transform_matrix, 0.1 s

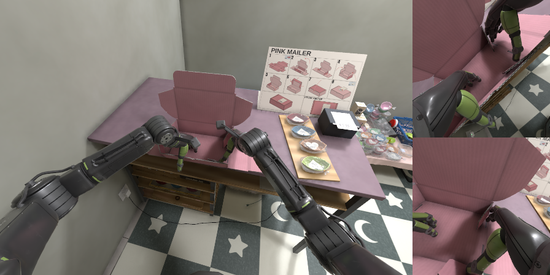R 556 -49 832, 12 41 -90, 96 -29 -1, 96, tips 14 -21 117, 10 131 105, 2 105 124, -13 113 118, -27 107 101. L 507 96 822, -12 0 -99, -92 38 11, 96, tips 15 10 124, 21 -103 125, 0 -119 122, -12 -104 121, -27 -100 105. Base. Head 3 46. Camera 72 2 1368, 71 4 -70, 5 -100 0
right matrix: 0.269 0.956 0.118 0.556 0.862 -0.294 0.413 -0.049 0.429 -0.010 -0.903 0.832; gripper: 0.096; thumb: 0.014 -0.021 0.117; index: 0.010 0.131 0.105; middle: 0.002 0.105 0.124; ring: -0.013 0.113 0.118; little: -0.027 0.107 0.101
left matrix: -0.376 -0.918 -0.124 0.507 -0.925 0.379 -0.003 0.096 0.049 0.114 -0.992 0.822; gripper: 0.096; thumb: 0.015 0.010 0.124; index: 0.021 -0.103 0.125; middle: 0.000 -0.119 0.122; ring: -0.012 -0.104 0.121; little: -0.027 -0.100 0.105
base: 0.000 0.000 0.000
head: 0.050 0.800

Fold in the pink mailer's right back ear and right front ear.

right matrix: 0.228 0.968 0.106 0.554 0.872 -0.252 0.419 -0.038 0.432 -0.003 -0.902 0.832; thumb: 0.016 -0.019 0.118; index: 0.020 0.120 0.113; middle: 0.004 0.105 0.124; ring: -0.013 0.114 0.118; little: -0.028 0.110 0.098
left matrix: -0.384 -0.897 -0.218 0.499 -0.920 0.391 0.015 0.096 0.072 0.206 -0.976 0.802; gripper: 0.090; middle: 0.008 -0.107 0.127; little: -0.028 -0.102 0.103
